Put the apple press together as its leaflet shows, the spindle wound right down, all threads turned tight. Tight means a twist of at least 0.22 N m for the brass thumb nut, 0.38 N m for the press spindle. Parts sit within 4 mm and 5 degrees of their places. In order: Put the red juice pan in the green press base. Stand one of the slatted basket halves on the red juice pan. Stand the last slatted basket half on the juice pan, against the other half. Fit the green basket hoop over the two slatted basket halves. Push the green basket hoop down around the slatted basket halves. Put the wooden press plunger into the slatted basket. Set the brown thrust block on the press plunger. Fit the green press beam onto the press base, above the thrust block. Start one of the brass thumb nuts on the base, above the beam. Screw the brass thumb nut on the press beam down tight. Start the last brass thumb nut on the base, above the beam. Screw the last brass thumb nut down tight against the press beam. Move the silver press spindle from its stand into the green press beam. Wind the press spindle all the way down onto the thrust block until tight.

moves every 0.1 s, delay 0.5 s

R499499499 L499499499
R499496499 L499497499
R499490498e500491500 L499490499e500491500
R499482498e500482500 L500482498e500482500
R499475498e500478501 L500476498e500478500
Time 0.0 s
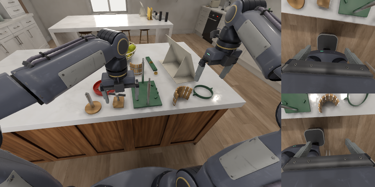C546 R576579344500600500599500517110e574540268 L482593325500600500599500517110e438538260 E490545

R500475499e500480502 L499475498e500479500
R500476499e500479501 L499476499e500479500
R499479499e500479500 L500479499e500479500
R499483498e500479499 L500484499e500479500
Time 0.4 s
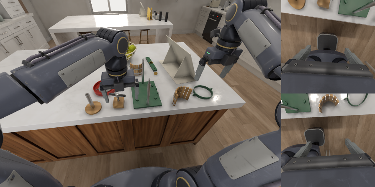C546 R576578343500600500599500517110e574542268 L482592325500600500599500517110e439539259 E490545

R500491498e500486498 L499492499e500486500
hold
hold
hold
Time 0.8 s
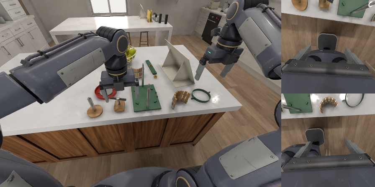C546 R576577343500600500599500517110e574542268 L482591324500600500599500517110e439539259 E490545

hold
R490505497
R480513495
R469520493
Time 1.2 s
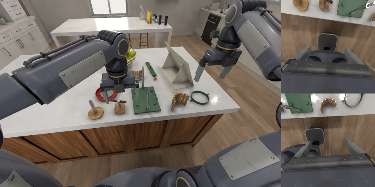C546 R576579343500600500599500517110e574540268 L482593325500600500599500517110e439538260 E490545

R461526492
R457529492
R457529491
R462526492
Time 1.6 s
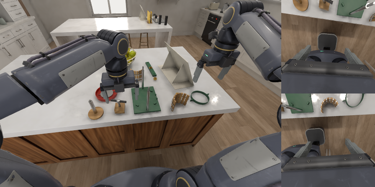C546 R573581343500600500599500517110e574540267 L482593325500600500599500517110e438538259 E490545

R468522493
R477516494
R484510496
R492504498
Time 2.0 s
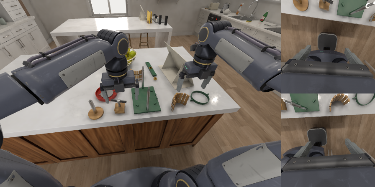C546 R556593340500600500599500517110e575540264 L482593325500600500599500517110e439538260 E490545

hold
hold
hold
hold
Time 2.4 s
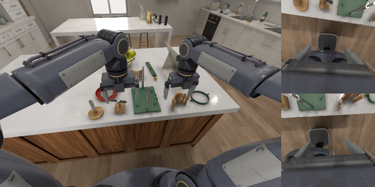C546 R544602338500600500599500517110e574540265 L482593325500600500599500517110e439538260 E490545

R500499498
R500498497
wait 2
R499499499
hold
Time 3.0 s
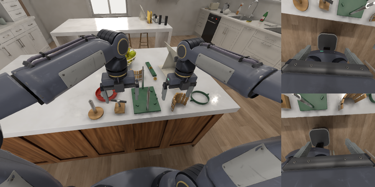C546 R543602338500600500599500517110e574540266 L482593325500600500599500517110e439538260 E490545

hold
B501499505
B503498513
L500499499 B504496523
B506495533
B508494541
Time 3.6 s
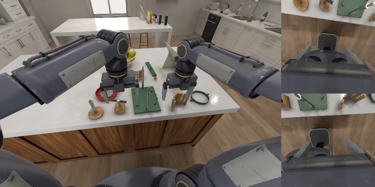C546 R543602337500600500599500517110e574540265 L482593325500600500599500517110e439538260 E490545

B510493548
B511491556
B512490563
B513490569
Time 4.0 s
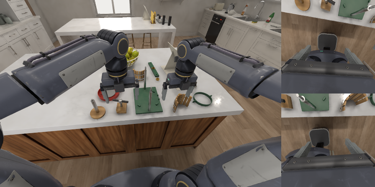C546 R543602337500600500599500517110e574540266 L482593325500600500599500517110e439538260 E490545

B515489573
B516488578
B516488579
B516488581
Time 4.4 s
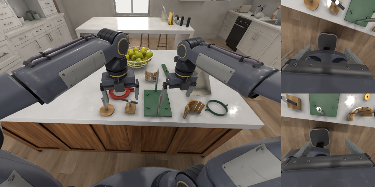C546 R543602337500600500599500517110e574540266 L482593325500600500599500517110e439538260 E490545

B516488580
B515489579
B515489577
B515489573
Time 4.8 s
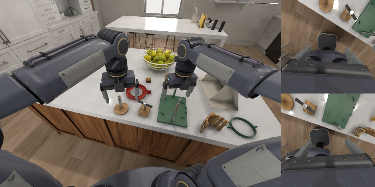C546 R543602337500600500599500517110e574540265 L482593325500600500599500517110e439538260 E490545

B514489569
B512490565
B511492556
B510493551
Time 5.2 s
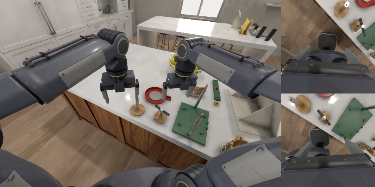C546 R543602337500600500599500517110e574540265 L482593325500600500599500517110e438538259 E490545

B508494543
B506495533
B505496524
B503497515
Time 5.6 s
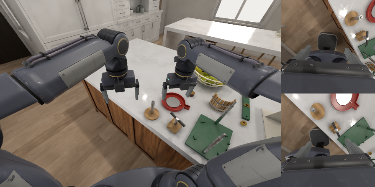C546 R543602337500600500599500517110e574540265 L482593324500600500599500517110e439538259 E490545

hold
hold
hold
hold
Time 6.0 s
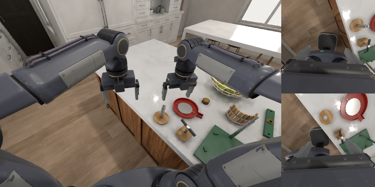C546 R543602337500600500599500517110e574540265 L482593324500600500599500517110e439538259 E490545

hold
E497500
E480502
E456505
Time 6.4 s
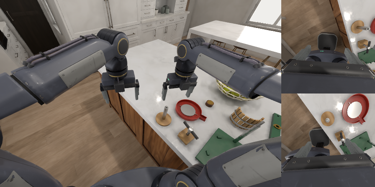C546 R543602337500600500599500517110e574540265 L482593324500600500599500517110e439538259 E490545

E437508
E439508
hold
hold
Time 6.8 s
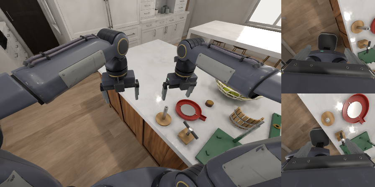C546 R543602337500600500599500517110e574540265 L482593325500600500599500517110e439538259 E490545

hold
hold
hold
hold
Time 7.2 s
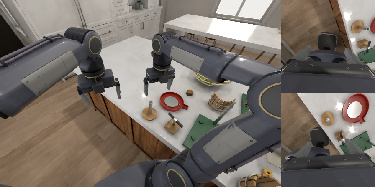C547 R518601344500600500593500538110e564539280 L461592318500600500593500538110e433538245 E478547

hold
R511503503500506500460
R523507508500514500460
R534511513500523500460
R540514516500529500500
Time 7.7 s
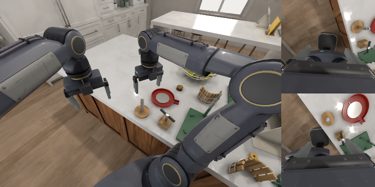C548 R510601345500600500590500544110e560539284 L455592315500600500590500544110e432537241 E474547

R541514517500533500460
R538512515501533500460
R537511514501533499460
R535511513500533499462
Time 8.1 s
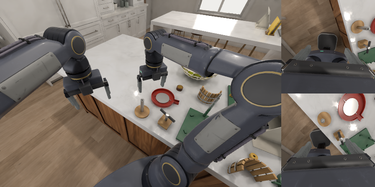C548 R517603347500600500595500531110e561539283 L455592315500600500590500544110e432537241 E474547

R533511513500534500500
R532511513500534500500
R532510513501533500500
R531510512501532500500
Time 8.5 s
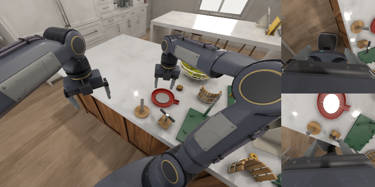C548 R534610355499600500598501482070e562539282 L455592315500600500590500544110e432537241 E474547

R531510512500534499500
R529509511500533499500
R530509512500534500500
R530509511501533500500
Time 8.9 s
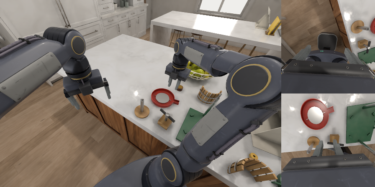C548 R548615361499600500577500436032e561539285 L455592315500600500590500544110e431537241 E474547

R530510511501533500500
R529510511500532500500
R531510512500533499500
R531510512500533499500
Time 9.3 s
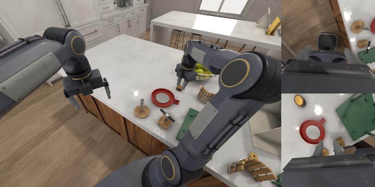C548 R562619367500600500536500407032e560540290 L455592315500600500590500544110e431537241 E474547

R531510512501533500500
R532510513501533500500
R534510513500534500500
R535511514500533500500
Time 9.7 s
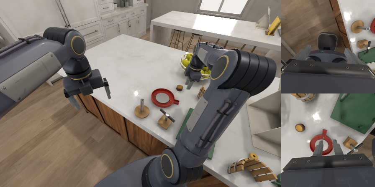C548 R576624373500600500486500401032e558543298 L455592315500600500590500544110e431537241 E474547

R538513515500533499500
R538513515500532499500
R537512514501529500500
R535511513501525500500
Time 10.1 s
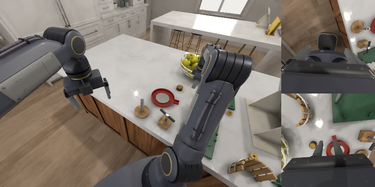C548 R590629379500600500439500421032e558548309 L455592315500600500590500544110e431537241 E474547

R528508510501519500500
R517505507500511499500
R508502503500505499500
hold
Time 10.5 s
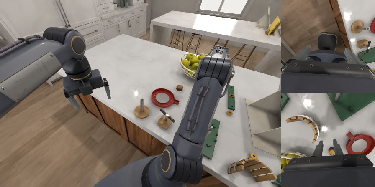C548 R606635386500600499409500459032e561559322 L455592315500600500590500544110e431537240 E474547

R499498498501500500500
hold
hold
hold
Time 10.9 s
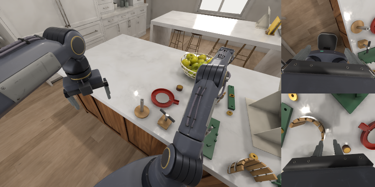C548 R617639391500600499401500483032e568571329 L455592315500600500590500544110e431537240 E474547

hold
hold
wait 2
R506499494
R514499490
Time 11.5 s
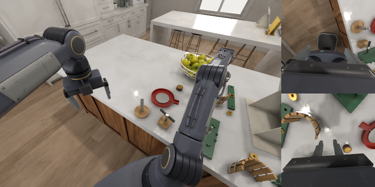C548 R617639391500600500401500483032e568571330 L455592315500600500590500544110e431537240 E474547

R520499486500501500500
R522499486
R518498488500501500500
R512499491
R505499495
hold
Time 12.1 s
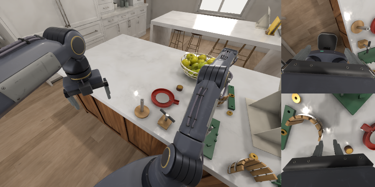C548 R621639388500600500401500483032e570571329 L455592315500600500590500544110e431537240 E474547

hold
R499508498
R500517498
R500522498
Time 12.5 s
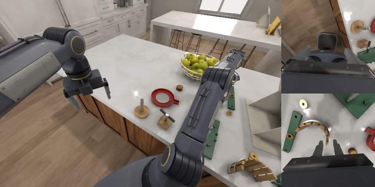C548 R628639384500600500401500485032e574573328 L455592315500600500590500544110e431537240 E474547

R500523498
R499520499
R499514499
R499506498
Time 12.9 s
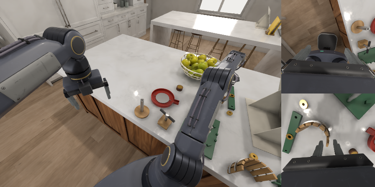C548 R628641384500600500401500485032e574573328 L455592315500600500590500544110e431537241 E474547

hold
hold
R499498499500500500468
hold
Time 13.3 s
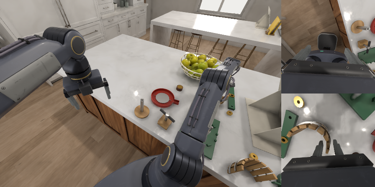C548 R628651384500600500401500485032e574575329 L455592315500600500590500544110e431537240 E474547

hold
hold
hold
hold
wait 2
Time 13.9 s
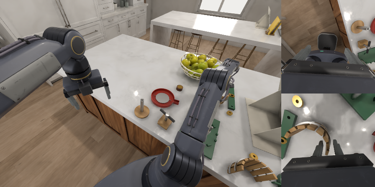C548 R628652384500600500401500485032e574576330 L455592315500600500590500544110e431537240 E474547

R500497498
R500487498
R500477499
R500474499
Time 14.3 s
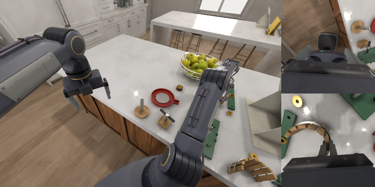C548 R628652384500600500401500484008e574576330 L455592315500600500590500544110e431537240 E474547

R499479499
R499487498
R500495498
hold
hold
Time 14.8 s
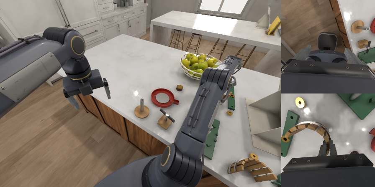C548 R628646384500600500401500485008e574575329 L455592315500600500590500544110e431537240 E474547

R489493496500497500500
R478487492500493500500
R467479487500489499500
R458475484500484499500
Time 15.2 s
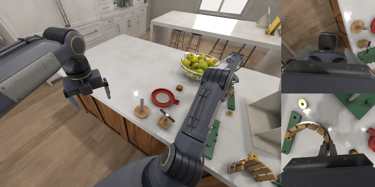C548 R628642384500600500401500485008e574573328 L455592315500600500590500544110e431537240 E474547

R454473483500481500500
R453473483500480500500
R453473484499478500500
R454473484499476500500
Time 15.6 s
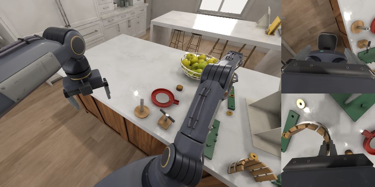C548 R622639382500600500403500477008e571569326 L455592315500600500590500544110e431537240 E474547

R453472483500475500500
R452472483500475500500
R451472483499473500500
R452472483499473500500
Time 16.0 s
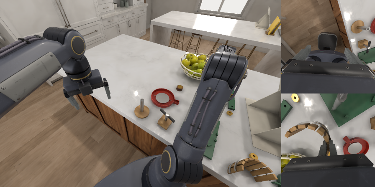C548 R602628375501600501413501450008e561552313 L455592315500600500590500544110e431537241 E474547

R454473484500474501500
R453473484500473501500
R453473483500473500500
R452472483500473500500
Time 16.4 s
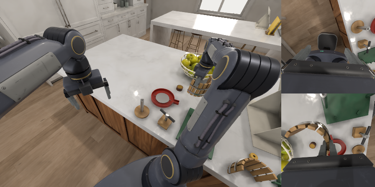C548 R582616368501600500438501421008e558542297 L455592315500600500590500544110e431537241 E474547

R453473483500474500500
R453473483500475500500
R452473483500476500500
R452472484500477500500
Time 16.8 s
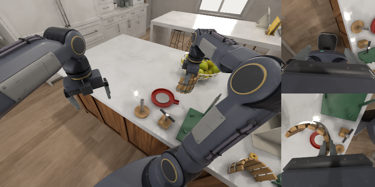C548 R561605362500600500475500403008e561539284 L455592315500600500590500544110e431537241 E474547

R453473484500478500500
R454474484500480500500
R457476484500483500500
R464479486500487500500
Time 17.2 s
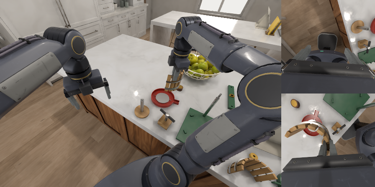C548 R541593355500600500514500401008e563539280 L455592315500600500590500544110e432537241 E474547

R474485490500491500500
R483490494500495500500
R492495497
hold
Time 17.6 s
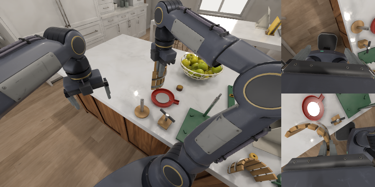C548 R521582348501600500545500411008e561539282 L455592315500600500590500544110e432537241 E474547

hold
hold
hold
hold
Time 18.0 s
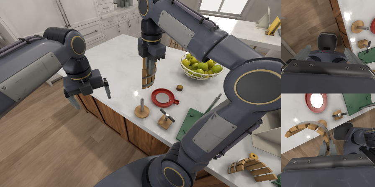C548 R510576345501600500555500416008e557539286 L455592315500600500590500544110e432537241 E474547

R501500498
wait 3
B500500498
B499499492
B497498483
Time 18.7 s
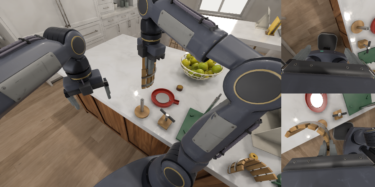C548 R510577345501600500555500416008e557539286 L455592315500600500590500544110e432537241 E474547

B495497473
B493497464
B492496456
B491495449
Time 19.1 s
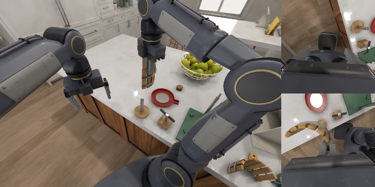C548 R511577345501600500555500416008e557539286 L455592315500600500590500544110e432537241 E474547

B490494441
B489494436
B487494431
B486494426
